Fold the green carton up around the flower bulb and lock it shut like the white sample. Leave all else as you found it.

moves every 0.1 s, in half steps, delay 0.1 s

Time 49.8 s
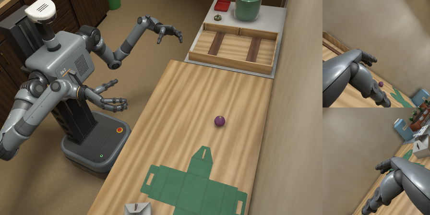C551 R442695433592508538537511408096t517487622i529606624m506607625r482607621e322720390 L492725551500508400402521501096t517513622i529394624m506393625r482393621e398782583

hold
R500496500 L500496500
R500484500e500484500 L500484500e500484500
R500468500e500466500 L500468500e500466500
R500454500e500456500 L499454501e501456501
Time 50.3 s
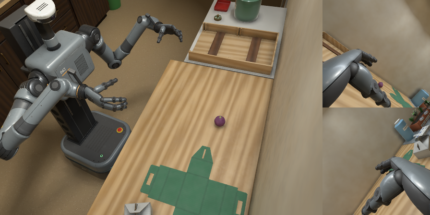C551 R442692433592508538537511408096t517487622i529606624m506607625r482607621e322718390 L493722551500508400402521501096t517513622i529394624m506393625r482393621e398780583

R499446501e504454498 L499446501e504456504
R500452500e503456500 L500452500e503458503
R500460500e500460500 L500460500e500460500
R500462500e500460500 L500462500e499460499
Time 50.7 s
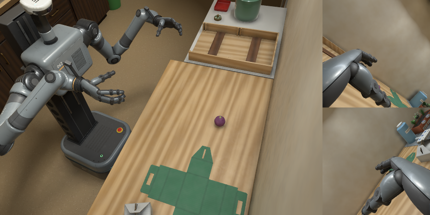C551 R442682433592508538537511408096t517487622i529606624m506607625r482607621e323708389 L493712551500508400402521501096t517513622i529394624m506393625r482393621e399771584

R500460500e500460500 L500460500e499460499
R500460500e500460500 L500460500e499460499
R500460500e500460500 L500460500e499460499
R499466501e497462500 L500466500e496460496
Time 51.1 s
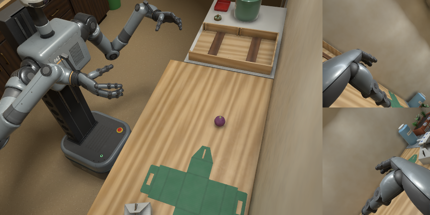C551 R442673433592508538537511408096t517487622i529606624m506607625r482607621e323700389 L493703551500508400402521501096t517513622i529394624m506393625r482393621e399762584

R499480501e496472502 L500480500e493470496
R500494500
hold
hold
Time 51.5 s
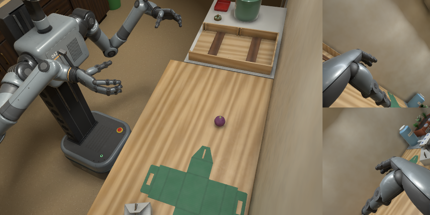C551 R441669433592508538537511408096t517487622i529606624m506607625r482607621e322694390 L492699551500508400402521501096t517513622i529394624m506393625r482393621e398756583

hold
hold
B504500498
B517500494
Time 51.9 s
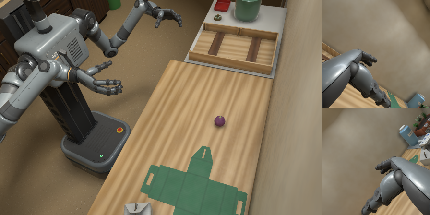C551 R442669433592508538537511408096t517487622i529606624m506607625r482607621e322694390 L493699551500508400402521501096t517513622i529394624m506393625r482393621e398756583

B532500488
B544499482
L510506493 B547499480
B543499484
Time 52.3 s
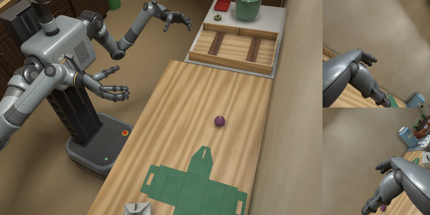C551 R451669422594508534533511406096t517487622i529606624m506607625r482607621e329694385 L507699538496508400402521505096t517513622i529394624m506393625r482393621e410756576

B530500491
B513500496
hold
hold
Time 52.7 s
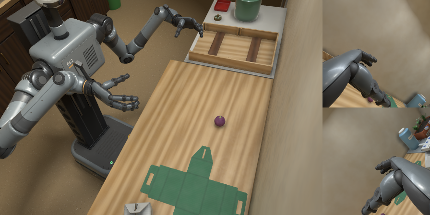C551 R459670413594509532531511406096t517487622i529606623m506607625r482607621e336694379 L517700528493508401402520508096t517513622i529394623m506393625r482393621e424756567

hold
hold
hold
hold
